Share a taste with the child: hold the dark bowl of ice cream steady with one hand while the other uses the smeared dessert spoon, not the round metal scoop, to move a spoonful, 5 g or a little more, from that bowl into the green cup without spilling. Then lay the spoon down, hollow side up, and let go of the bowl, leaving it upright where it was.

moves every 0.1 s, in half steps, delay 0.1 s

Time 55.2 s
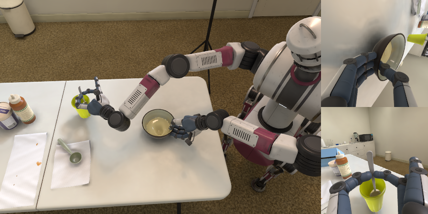C553 R418698422424505565565500576002t500485628i523586642m500505631r477581644e518668435 L519728394435571526434430526002t500512645i523496645m500492646r477494646e619667333

R481450510489500483500i500498501r500497501
R485464511490500486500
R492482505493500491500i500495503
R497492503497500497500
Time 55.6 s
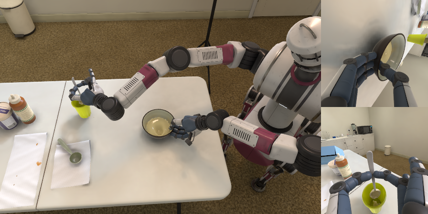C553 R414690424425518564565499576002t500485628i523584643m500505631r477577645e518663436 L519728394435571526434430526002t500512645i523496645m500492646r477494646e619667333

hold
hold
hold
hold
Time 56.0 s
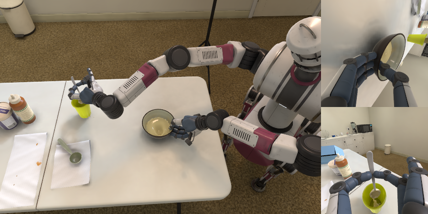C553 R414690424425518564565499576002t500485628i523581644m500505631r477577645e518663437 L519728394435571526434430526002t500512645i523496645m500492646r477494646e619667333

hold
hold
hold
hold
